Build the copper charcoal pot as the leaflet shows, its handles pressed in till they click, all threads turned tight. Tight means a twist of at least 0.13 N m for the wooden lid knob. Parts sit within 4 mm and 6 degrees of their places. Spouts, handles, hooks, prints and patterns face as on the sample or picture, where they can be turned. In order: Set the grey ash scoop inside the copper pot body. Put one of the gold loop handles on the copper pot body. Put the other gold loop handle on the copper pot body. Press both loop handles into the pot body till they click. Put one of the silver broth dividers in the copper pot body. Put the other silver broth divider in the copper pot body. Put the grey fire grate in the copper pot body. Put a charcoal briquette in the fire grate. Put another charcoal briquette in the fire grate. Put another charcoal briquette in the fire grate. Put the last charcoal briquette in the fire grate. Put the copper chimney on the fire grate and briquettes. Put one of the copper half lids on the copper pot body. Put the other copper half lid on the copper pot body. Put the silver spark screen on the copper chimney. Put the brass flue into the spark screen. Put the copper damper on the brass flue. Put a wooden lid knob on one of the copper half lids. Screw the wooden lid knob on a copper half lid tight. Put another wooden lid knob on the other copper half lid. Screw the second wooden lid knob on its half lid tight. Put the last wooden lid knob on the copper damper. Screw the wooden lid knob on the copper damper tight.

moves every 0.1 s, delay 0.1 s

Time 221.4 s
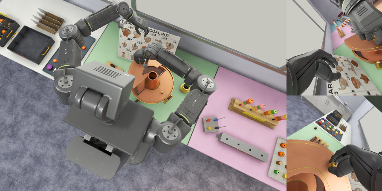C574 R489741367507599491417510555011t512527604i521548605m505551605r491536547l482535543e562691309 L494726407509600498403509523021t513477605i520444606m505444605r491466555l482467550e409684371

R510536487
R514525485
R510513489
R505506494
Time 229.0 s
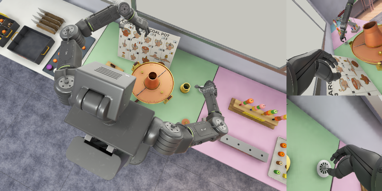C574 R606794345499600500558500581021t512522604i520556605m505556605r491534555l482533550e579708264 L495726407509600498403509523021t513477605i520444606m505444605r491466555l482467550e410684371

hold
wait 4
R498499501
hold
hold
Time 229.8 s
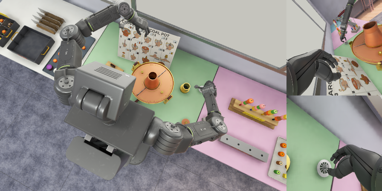C574 R606794345499600500558500581021t512522604i520556605m505556605r491534555l482533550e579708265 L495726407509600498403509523021t513477605i520444606m505444605r491466555l482467550e410684371

hold
hold
R499507499
R499515500500499499500
R499521500
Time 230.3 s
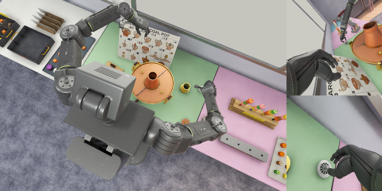C574 R606795345499600500558500581021t512522604i520556605m505556605r491534555l482533550e578709266 L495726407509600498403509523021t513477605i520444606m505444605r491466555l482467550e410684371

R499521500
R499515499
hold
hold
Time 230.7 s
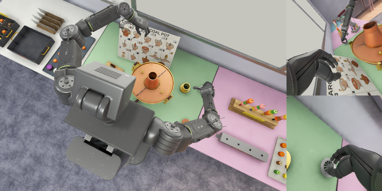C574 R606802345500600500557500582021t512522604i520556605m505556605r491534555l482533550e575712269 L495726407509600498403509523021t513477605i520444606m505444605r491466555l482467550e410684371

hold
hold
Rt500504500i500495500m500495500
hold
Rt500504500i499495500m500495500
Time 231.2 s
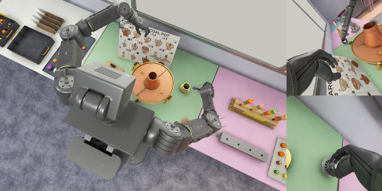C574 R606802345500600500557500582017t512524604i520554605m505553605r491534555l482533550e575712269 L495726407509600498403509523021t513477605i520444606m505444605r491466555l482467550e410684371

Rt500504500i499495500m500495500
Ri500495500m500495500
Rt500504500i500495500m500495500
Rt500504500i500495500m500495500
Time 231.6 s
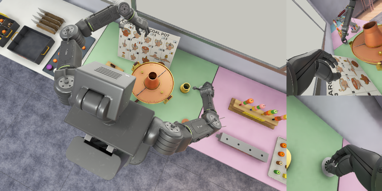C574 R606802345500600500557500582008t512528604i520549605m505548605r491534555l482533550e575712269 L495726407509600498403509523021t513477605i520444606m505444605r491466555l482467550e410684371

Rt500501500i500498500m500499500
Rt501505498i499498498m500498498
Rt501510496i499496498m500496497r500500498l500500498
Rt501513496i499495498m500495497
